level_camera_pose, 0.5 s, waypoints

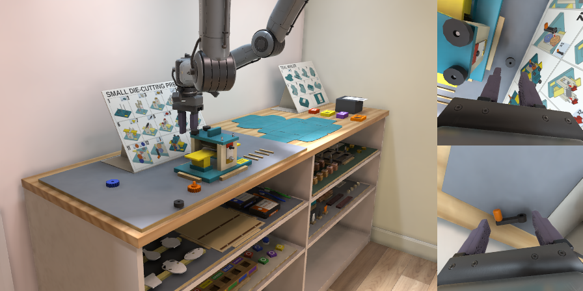R -97 411 1640, 0 100 -4, 3 -4 -100, 79. L -102 354 1315, 0 100 0, -87 0 49, 35. Base. Camera 1307, 0 30 96, 100 0 0
R476603660500600496503496400079 L474588579500600500413500549035 B500500500

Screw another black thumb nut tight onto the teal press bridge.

L475610580500600500415500553035
